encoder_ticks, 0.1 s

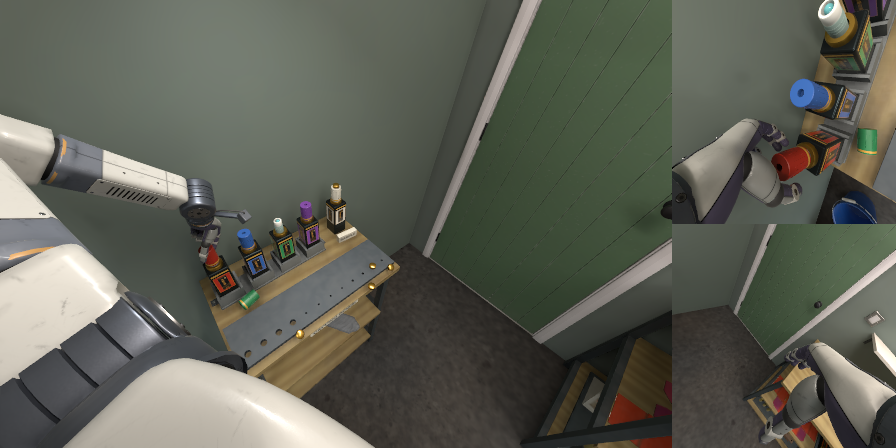R joints -1 142 -33 122 -32 7 163, 427 -456 392, 0 0 -100, 100 0 0, 96, tips 15 -12 123, 21 106 124, 4 106 125, -13 107 122, -28 104 102. L joints -1 113 -41 114 65 -51 68, 296 590 230, -47 6 -88, -69 -65 32, 57, tips 15 -11 124, 23 -83 126, 7 -83 125, -10 -40 66, -21 -39 59. Torso joints 849. Base. Head 32 44. Camera 119 43 765, 61 38 -69, 53 -85 0
2032,3659,1668,3438,1679,2127,3906,96,15,-12,123,21,106,124,4,106,125,-13,107,122,-28,104,102,2032,3339,1577,3340,2792,1462,2816,57,15,-11,124,23,-83,126,7,-83,125,-10,-40,66,-21,-39,59,849,0,0,2048,2412,2549

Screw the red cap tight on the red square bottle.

2031,3659,1668,3437,1679,2127,3906,96,15,-12,123,21,106,124,4,106,125,-13,107,122,-28,104,102,2127,3373,1454,3302,2966,1595,2882,57,15,-10,124,23,-83,126,7,-83,125,-10,-40,66,-21,-39,60,849,0,0,2048,2412,2549
